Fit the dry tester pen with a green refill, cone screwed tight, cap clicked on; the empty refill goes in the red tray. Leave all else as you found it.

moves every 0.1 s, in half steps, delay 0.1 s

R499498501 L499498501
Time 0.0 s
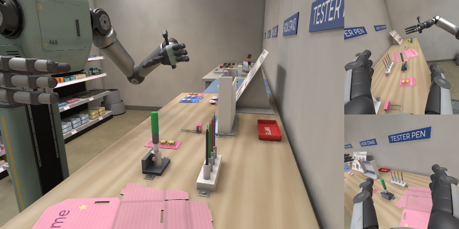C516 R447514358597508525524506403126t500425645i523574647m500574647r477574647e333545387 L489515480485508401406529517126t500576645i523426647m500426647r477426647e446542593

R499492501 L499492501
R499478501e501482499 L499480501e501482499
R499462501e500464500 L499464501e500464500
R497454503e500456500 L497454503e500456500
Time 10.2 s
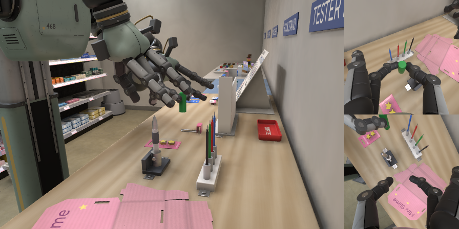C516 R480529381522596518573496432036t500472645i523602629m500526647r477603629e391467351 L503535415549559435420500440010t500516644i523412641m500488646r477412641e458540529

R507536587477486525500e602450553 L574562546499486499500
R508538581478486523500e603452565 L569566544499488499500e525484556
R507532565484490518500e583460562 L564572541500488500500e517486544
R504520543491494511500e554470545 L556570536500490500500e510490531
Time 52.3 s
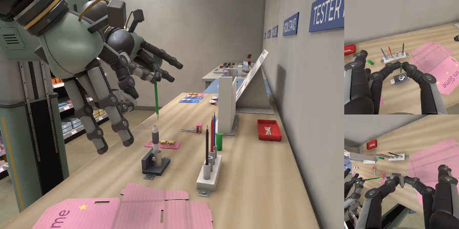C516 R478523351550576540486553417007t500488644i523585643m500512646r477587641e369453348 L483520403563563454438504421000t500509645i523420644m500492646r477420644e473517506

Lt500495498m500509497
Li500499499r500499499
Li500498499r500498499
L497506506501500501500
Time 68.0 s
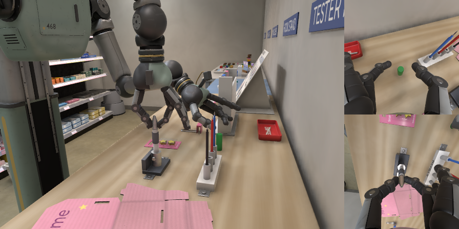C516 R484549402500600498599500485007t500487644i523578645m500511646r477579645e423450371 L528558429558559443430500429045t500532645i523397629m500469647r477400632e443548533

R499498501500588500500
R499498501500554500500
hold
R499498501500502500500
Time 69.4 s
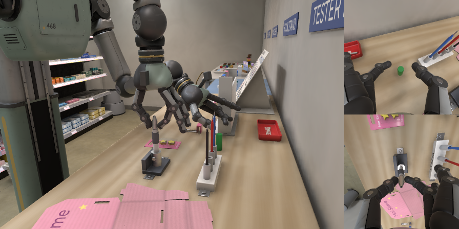C516 R484549402500600499598500481013t500483644i523578645m500514646r477578645e423450371 L528558429557559443430500429045t500532645i523397629m500469647r477400632e443548533

R497498503499394501500t500499500i500503499r500503499
R499498501500394500500i500512494r500513493e507480513
R499498501501394501500i500514492r500514492
R499498501500394500500t500499501i500514492r500514492e507476516
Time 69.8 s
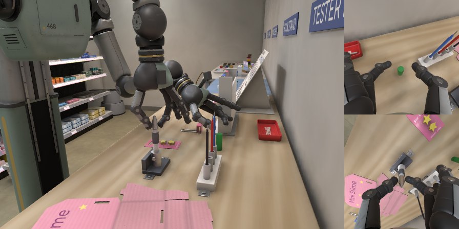C516 R484549402500600499582501557015t500482644i523584642m500515646r477585642e423445373 L528558429558559443430500429045t500532645i523397629m500469647r477400632e443548533

R497498503500396500500i500513491r500513491
R497498503499396501500i500511492m500501500r500510492e505498506
R499498501499396501500r500507494
R499500501500396500500e504506502
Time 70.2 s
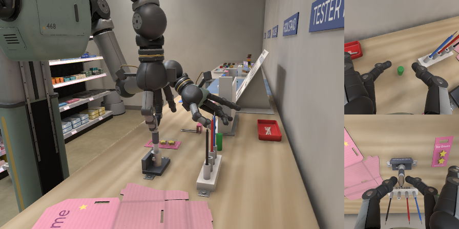C516 R484549402500600499516501599017t500481645i523600632m500516646r477599632e424441375 L528558429558559443430500429045t500532645i523397629m500469647r477400632e443548533

R499498501500396500500i500502498r500504496
R497498500500396500500e503508500
R499496501500394500500
R499500501499396501500e504506502
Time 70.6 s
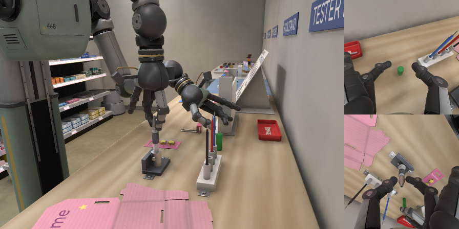C516 R484549402500600499441501580017t500481645i523602629m500516646r477599632e424441375 L528558429557559443430500429045t500532645i523397629m500469647r477400632e443548533

R500498503499394501500
R497500503499394501500e504506502
R499496501500394500500
R499498501501394501500e503506500
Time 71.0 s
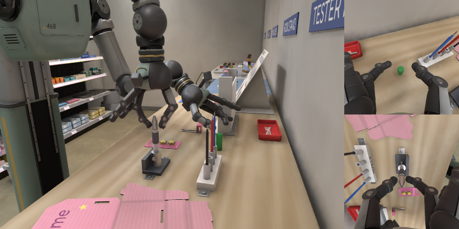C516 R484549402500600498401500514017t500481645i523603629m500516646r477599632e424441375 L528558429557559443430500429045t500532645i523397629m500469647r477400632e443548533

R499498501500394500500
R497500503500396500500e503506500
R499498501500396500500
R499498501499398501500e504502504
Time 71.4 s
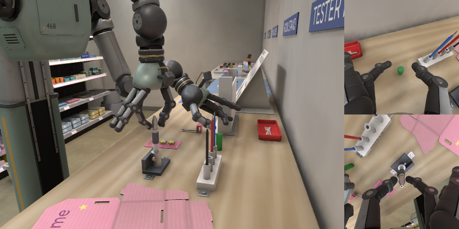C516 R484549402500600499422499438017t500481645i523603629m500516646r477599632e424441375 L528558429558559443430500429045t500532645i523397629m500469647r477400632e443548533

R499496501500396500500
R497498503500396500500e503506500
R499498501500396500500
R499500501500396500500
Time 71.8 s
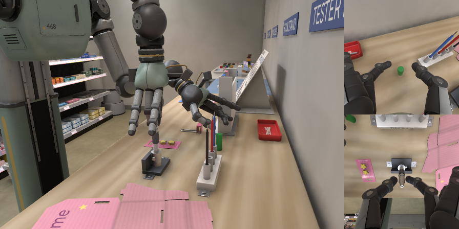C516 R484549402500600499489499401017t500481645i523603629m500516646r477599632e424441375 L528558429558559443430500429045t500532645i523397629m500469647r477400632e443548533

R499498501500400500500
R497498503499410501500
R499498501499444501500
R499498501
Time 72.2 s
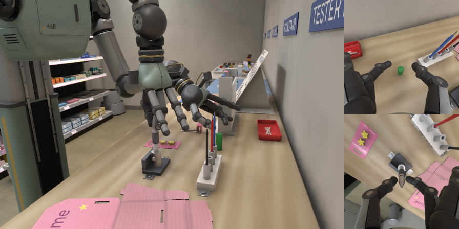C516 R484549402500600498556499417017t500481645i523603629m500516646r477599632e425437378 L528558429558559443430500429045t500532645i523397629m500469647r477400632e443548533

hold
hold
R499496501t500504500m500497501
Rt500505500m500496501
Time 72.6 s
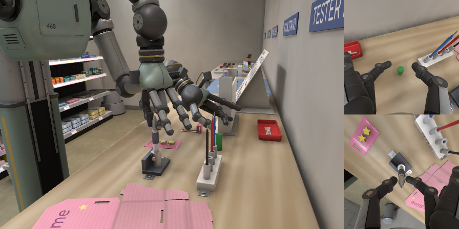C516 R484549402500600498558499419017t500481645i523603629m500516646r477599632e425437378 L528558429557559443430500429045t500532645i523397629m500469647r477400632e443548533

R497496503500502500500t500504499m500496499r500504497
R499498501500508500500t500513495i500496504m500482492r500501499
R499498501500536500500t500511495i500494505m500483492r500497503
R497498500500566497500t500511496i500494505r500494505
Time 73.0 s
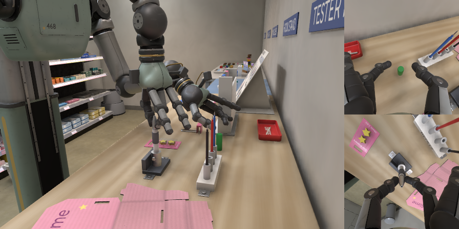C516 R484549402499600499553499415009t500486644i523601630m500512646r477600631e425437378 L528558429557559443430500429045t500532645i523397629m500469647r477400632e443548533

R499498501500588497500i500494505m500484493r500494505
R499498501500602500500t500511496i500494505r500494505
R499496501500604500500i500493505r500494504
R499498501500606500500
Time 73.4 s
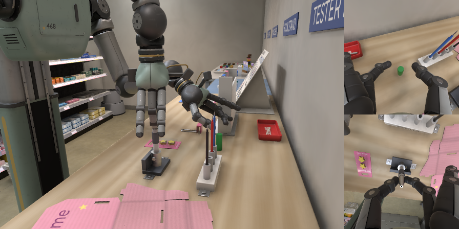C516 R484549402500600499487499401008t500486645i523594636m500512646r477593637e424442375 L528558429558559443430500429045t500532645i523397629m500469647r477400632e443548533

R499498501499606499500t500510496i500496502m500486494r500496502
R499498501499608499500t500509496i500495503m500487494r500495503
R499498501501606499500i500494503m500487495r500494504
R499498501501606499500i500494504m500488495r500494503
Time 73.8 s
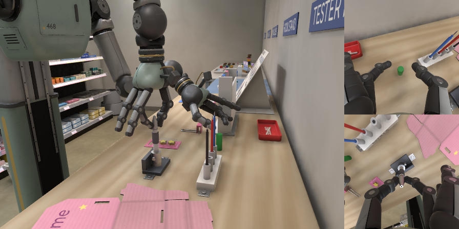C516 R484549402500600499419499441008t500487645i523587641m500512646r477587641e423447372 L528558429557559443430500429045t500532645i523397629m500469647r477400632e443548533

R499498501499604499500i500495503r500497502e503502503
R497498503499606499500t500508497i500496502e505496506
R497496503500606500500i500499500r500498501
R499498501501606499500i500499500r500499500e503500503
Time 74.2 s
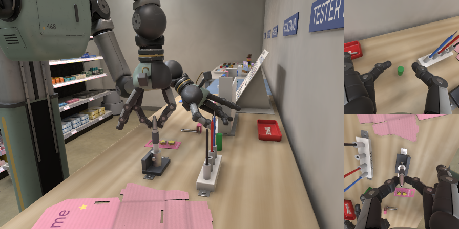C516 R484549402500600498402500518008t500487645i523581644m500512646r477583643e423449371 L528557429558559443430500429045t500532645i523397629m500469647r477400632e443548533

R499498501501606499500i500498500
R499496501500604500500i500497501m500488495r500499500e504500504
R499498501500606500500i500497501r500498501e505496506
R499498501499606499500m500489496r500497501e504498504
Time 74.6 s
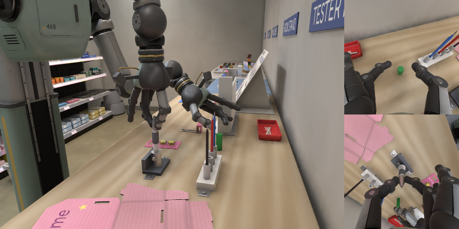C516 R484549402500600499444501583008t500487645i523579644m500512646r477581644e423450371 L528558429558559443430500429045t500532645i523397629m500469647r477400632e443548533

R499498501499608499500t500507497r500497501e503498503
R499498501500606500500
R499498501501606499500e504506502
R499498501501606499500m500490496e501498501
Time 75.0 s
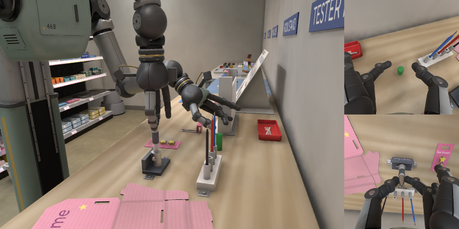C516 R484549402500600499522501597008t500487645i523578645m500513646r477578645e423450371 L528558429558559443430500429045t500532645i523397629m500469647r477400632e443548533

R499498501499606499500e503500503
R499498501499606499500t500506497e504500504
R499498501500604500500
R499498501501606499500e503498503
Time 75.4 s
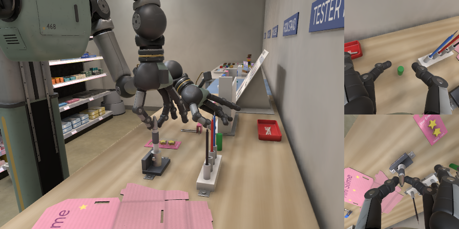C516 R484549402500600498586501552009t500486645i523578645m500512646r477578645e423450371 L528558429558559443430500429045t500532645i523397629m500469647r477400632e443548533

R499498501501608499500t500508497m500489496
R499496501499606499500t500509497m500487495e503510500
R499498501500600500500t500510496m500486494
R500498503500588500500t500511496
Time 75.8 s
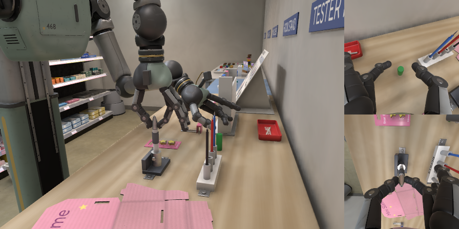C516 R484549402500600498597500474008t500486645i523578645m500512646r477578645e423451371 L528558429558559443430500429045t500532645i523397629m500469647r477400632e443548533

R499498501499552499500t500510496m500488495
hold
R499498501500502500500t500509497m500490496
hold
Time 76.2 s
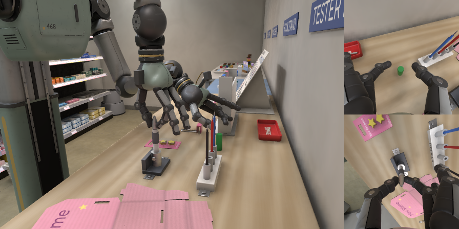C516 R484549402500600498584499445008t500486645i523578645m500512646r477578645e423454370 L528558429558559443430500429045t500532645i523397629m500469647r477400632e443548533

Rt500506497m500493497
Rt500502499m500497499
R499498501500498500500t500500499m500501500
R499498501500494500500t500499500
R499498501500484500500m500501500
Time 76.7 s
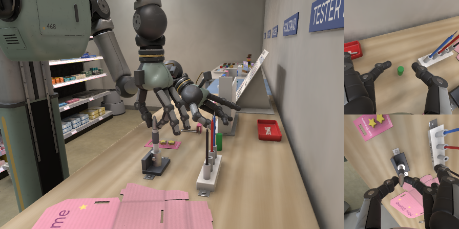C516 R484549402500600499584500446011t500485645i523578645m500513646r477578645e423454370 L528558429558559443430500429045t500532645i523397629m500469647r477400632e443548533

R499498501500448500500t500499500m500501500e503484506
R497498503500412500500t500498500m500502500
R497498503500398500500t500498500
R499498501500396500500e504478510
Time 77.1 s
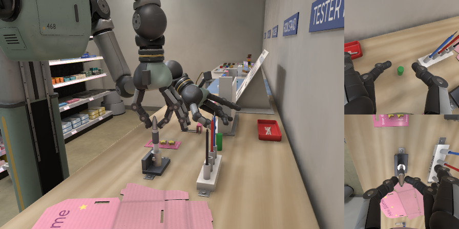C516 R484549402500600499600500491014t500483645i523578645m500515646r477578645e423451371 L528558429558559443430500429045t500532645i523397629m500469647r477400632e443548533

R499498501500396500500i500506497m500501500r500506497
R499498501499394501500i500513493m500501500r500515492
R497498503499394501500i500514492m500502500r500517490
R499498501500392500500i500513492r500515490e507474516
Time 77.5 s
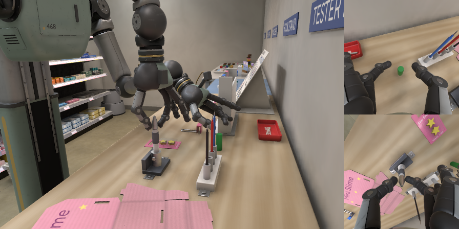C516 R484549402500600498576501565016t500482645i523586641m500516646r477587640e423446373 L528558429558559443430500429045t500532645i523397629m500469647r477400632e443548533

R499498501500394500500i500511493r500511492
R499498501499394501500i500509494r500508494
R497498503499396501500i500507494e505498506
R500498503501396501500r500502498
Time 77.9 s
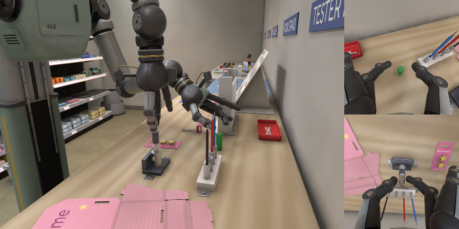C516 R484549402500600498505502600017t500482645i523600632m500517646r477601630e424441375 L528558429558559443430500429045t500532645i523397629m500469647r477400632e443548533

R499500501501394501500e503506500
R499498501500394500500i500504496
R499498501500392500500i500504496r500502498e503506500
R499498501500394500500r500503497
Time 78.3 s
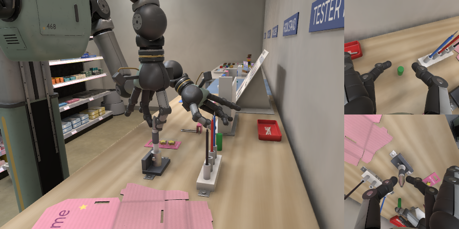C516 R484549402500600499432501573017t500482645i523599633m500517646r477600631e424441375 L528558429557559443430500429045t500532645i523397629m500469647r477400632e443548533

R497500503499394501500e503506500
R497498503500394500500
R499498501500394500500i500504496e503506500
R499496501500394500500
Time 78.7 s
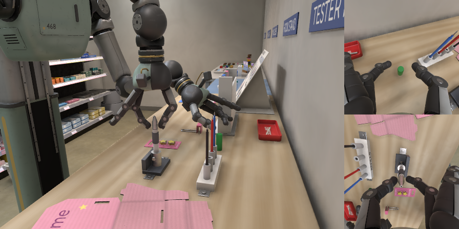C516 R484549402500600499400500501017t500482645i523598633m500517646r477600631e424441375 L528558429557559443430500429045t500532645i523397629m500469647r477400632e443548533

R499498501500392500500e504506502
R499498501500396500500i500504496
R499500501500394500500e503506500
R499498501500394500500
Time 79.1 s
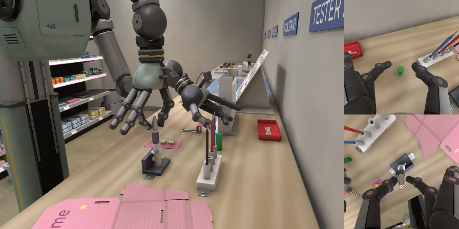C516 R484549402500600499430499428017t500482645i523598633m500517646r477600631e424441375 L528558429557559443430500429045t500532645i523397629m500469647r477400632e443548533

R497498503499398501500e503502503
R498496504500410500500i500504496e503506500
R499498501500444500500
Ri500506494
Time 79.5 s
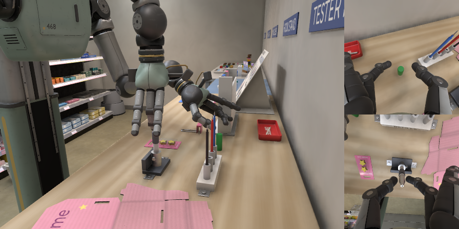C516 R484549402500600499493499400017t500482645i523598633m500517646r477600631e424441375 L528558429558559443430500429045t500532645i523397629m500469647r477400632e443548533

hold
R497498503500500500500
Rt500502500i500504496m500499500r500502498 L499500501t500498500m500502500r500497497
Rt500505500m500495500 L499508501t500495500m500505500
R500500503500502500500 L499520501m500505500e505500506
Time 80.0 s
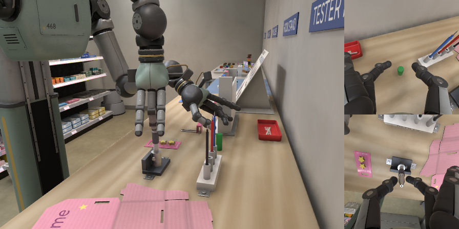C516 R484549402500600499497499400017t500482645i523599632m500517646r477600631e424441375 L528558429558559443430500429045t500532645i523397629m500469647r477400632e443548533

Rt500501500m500498500 L499534501t500495500m500506500
R499498501500502500500t500506497i500503497m500491496r500502498 L499542501t500495500m500506500
R499498501t500513494i500500499m500480490r500499501 L499536501t500495500m500506500
R499498501500508500500t500517492i500497503m500475487r500496504 L497526503t500495500m500506500
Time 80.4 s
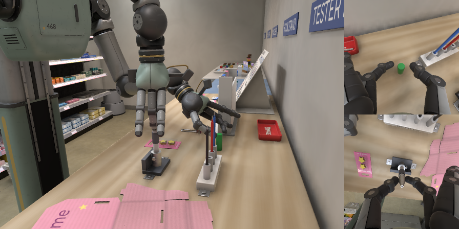C516 R484549402500600499496499400011t500485645i523598633m500514646r477599632e424441375 L528565428557559443430500429033t500527645i523397629m500476647r477401632e443548535

R499498501499534499500t500517492i500495504m500474487r500494505 L499512501t500495500m500506500
R499498501499564499500t500518491i500495503m500473486r500493505 Lt500495500m500506500
R500498503500586500500t500519491i500495503r500494504 L499498501t500495500m500506500
R500498503501596499500i500496503r500495503 Lt500495500m500506500
